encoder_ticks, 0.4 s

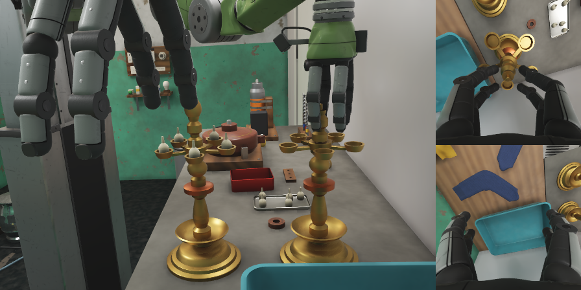R joints 46 -8 94 31 109 161 -27, 386 -513 342, 0 0 -100, 0 100 0, 126, tips 18 -74 147, 18 74 147, -18 74 147, -18 -74 147. L joints -37 28 32 51 122 146 62, 516 -127 253, 0 0 -100, 12 99 0, 33, tips 19 25 147, 18 -25 147, -18 -24 146, -18 25 147. Torso joints 820. Base. Camera 540 -766 391, -31 91 -27, 95 31 -6
2571,1962,3121,2398,3283,3879,1736,126,18,-74,147,18,74,147,-18,74,147,-18,-74,147,1631,2370,2413,2632,3434,3704,2751,33,19,25,147,18,-25,147,-18,-24,146,-18,25,147,820,0,0,2048

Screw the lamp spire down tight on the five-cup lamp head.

2571,1962,3121,2398,3283,3879,1736,126,18,-74,147,18,74,147,-18,74,147,-18,-74,147,1642,2368,2350,2735,3358,3795,3230,34,19,25,147,18,-24,147,-18,-24,146,-18,24,147,820,0,0,2048
